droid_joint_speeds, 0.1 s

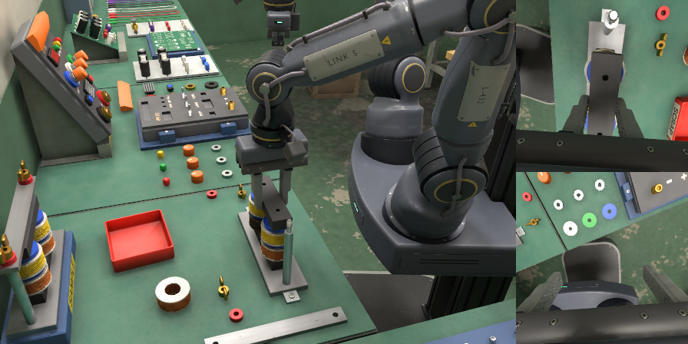R joints -26 9 7 98 -18 84 36, 360 -112 233, 0 0 -100, 0 -100 0, 110. L joints -1 7 2 113 -23 63 122, 372 247 119, 0 0 -100, 95 30 0, 35. Torso joints 397. Base. Camera 378 906 604, 2 -84 -55, -100 -2 0

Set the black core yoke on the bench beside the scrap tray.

[0.00, 0.00, 0.00, 0.00, 0.00, 0.00, 0.00, 0.00, 0.00, 0.02, 0.00, -0.02, 0.01, 0.02, -0.01, 0.78, 0.000, 0.000, 0.000, 0.00]
